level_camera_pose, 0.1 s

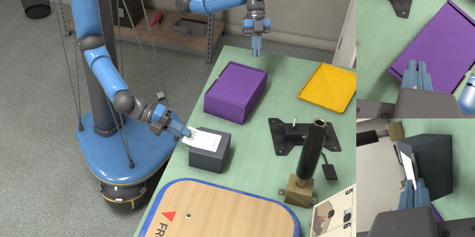R 24 963 967, 89 34 -30, -32 94 11, 5. L 286 876 1298, 2 82 -57, -100 0 -5, 3. Base. Camera 1049, 0 68 73, 100 0 0
R506741492589534470468594511005 L571719575502582443400500495003 B500500500

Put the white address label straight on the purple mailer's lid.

R506741492589534470468594511000 L571719575502582443400500495007
